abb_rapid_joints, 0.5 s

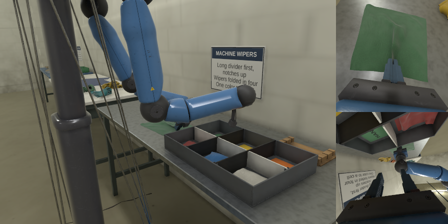R joints 21 -1 100 66 -99 -84, 458 -144 216, 24 88 -42, -97 26 0, 48. L joints -24 15 57 -39 -90 -61, 469 196 20, 2 67 -74, 100 -3 0, 2. Torso joints 815. Base. Camera -255 -911 512, 49 82 -29, 85 -53 -5
T_ROB_R: MoveAbsJ [20.8,-1.3,100.3,66.1,-98.8,-84.1], vmax, fine, tool0;
T_ROB_R: g_MoveTo 48.0;
T_ROB_L: MoveAbsJ [-23.7,15.2,56.6,-38.6,-90.5,-61.4], vmax, fine, tool0;
T_ROB_L: g_MoveTo 2.3;
Set_torso [815.5];
Set_base [0.0,0.0,0.0];

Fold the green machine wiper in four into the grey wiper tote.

T_ROB_R: MoveAbsJ [20.8,-1.3,100.4,66.1,-98.8,-84.0], vmax, fine, tool0;
T_ROB_L: MoveAbsJ [-23.5,14.2,59.3,-38.3,-91.3,-62.5], vmax, fine, tool0;
T_ROB_L: g_MoveTo 0.0;
Set_base [0.0,-0.2,0.0];
